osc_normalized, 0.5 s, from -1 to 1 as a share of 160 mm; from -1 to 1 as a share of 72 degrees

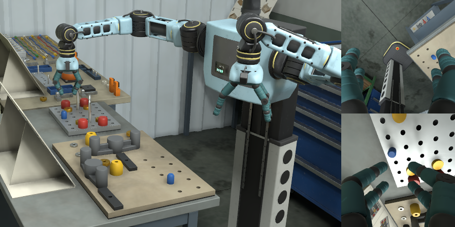R 391 -583 141, 2 4 -100, -86 51 0, 30, tips 19 -24 131, 19 23 131, -19 24 131, -19 -24 131. L 433 316 335, 0 0 -100, 57 -82 0, 112, tips 19 66 131, 19 -66 131, -19 -66 131, -19 66 131. Base. Camera 1522 1199 831, -64 -68 -35, -74 67 5

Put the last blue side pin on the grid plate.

[0.038, 0.746, 0.002, -0.008, 0.003, 0.000, 0.45, 0.000, 0.000, 0.000, 0.000, 0.000, 0.000, 0.000, 0.000, 0.000, 0.000, 0.000, 0.000, -0.001, 0.002, 0.000, 0.000, 0.000, 0.000, -1.00, 0.000, 0.000, 0.000, 0.000, 0.000, 0.000, 0.000, 0.000, 0.000, 0.000, 0.000, 0.000, 0.000, 0.000, 0.000]
